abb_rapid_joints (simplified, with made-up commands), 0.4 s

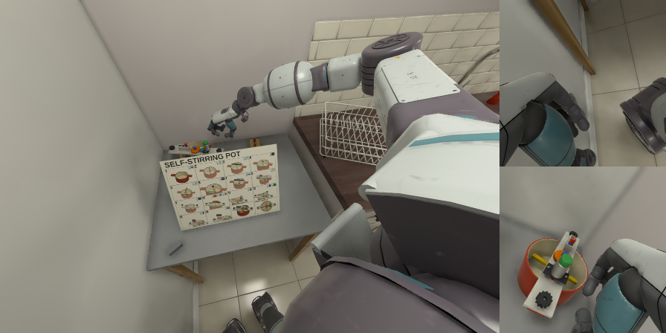R joints 98 60 -115 90 113 -24 -33, 723 -325 953, 7 7 -99, 71 70 10, 10, tips 24 37 133, 26 80 135, 8 54 93. L joints -38 18 -9 113 2 -55 19, 77 222 560, -45 -1 -89, -89 0 45, 30, tips 21 -33 153, 30 -83 154, 6 -83 155. Torso joints 559. Base. Head -36 51. Camera 102 -44 1534, 51 -37 -78, -59 -81 0
T_ROB_R: MoveAbsJ [98.2,59.9,-114.9,90.3,113.3,-24.3,-32.6], v10, fine, tool0;
T_ROB_R: g_MoveTo 9.8;
T_ROB_R: Set_thumb [24.1,36.7,133.5];
T_ROB_R: Set_index [26.2,79.6,135.3];
T_ROB_R: Set_middle [8.3,54.3,92.7];
T_ROB_L: MoveAbsJ [-37.5,17.8,-9.3,113.4,2.3,-54.8,19.0], v10, fine, tool0;
T_ROB_L: g_MoveTo 29.6;
T_ROB_L: Set_thumb [21.0,-33.1,152.9];
T_ROB_L: Set_index [29.6,-82.9,154.4];
T_ROB_L: Set_middle [6.0,-83.3,154.9];
Set_torso [559.3];
Set_base [0.0,0.0,0.0];
Set_head [-36.0,51.0];

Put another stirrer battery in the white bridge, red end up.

T_ROB_R: MoveAbsJ [91.3,66.2,-108.5,85.5,122.9,-29.9,-49.5], v300, fine, tool0;
T_ROB_R: g_MoveTo 9.9;
T_ROB_R: Set_thumb [24.1,36.8,133.5];
T_ROB_R: Set_index [25.9,79.3,135.2];
T_ROB_R: Set_middle [8.2,54.7,92.1];
T_ROB_L: MoveAbsJ [-37.5,17.7,-9.3,113.5,2.3,-54.8,19.0], v10, fine, tool0;
T_ROB_L: g_MoveTo 29.8;
T_ROB_L: Set_thumb [21.0,-32.9,153.0];
T_ROB_L: Set_index [29.6,-83.6,154.6];
T_ROB_L: Set_middle [6.0,-83.1,155.3];
Set_base [-0.1,-0.1,0.0];
